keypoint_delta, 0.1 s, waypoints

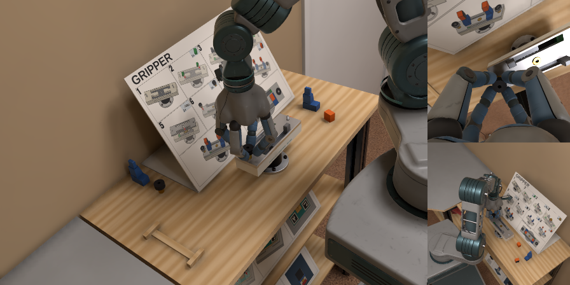R -15 615 709, 0 100 0, 93 0 -37, 20, tips 0 -19 157, 20 0 158, 0 21 157, -19 0 157. Base. Camera 722, -9 64 77, 99 14 0

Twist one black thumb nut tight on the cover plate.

R500500500525500508474500493t500509497i486500493m500487494r512500494 B500500500
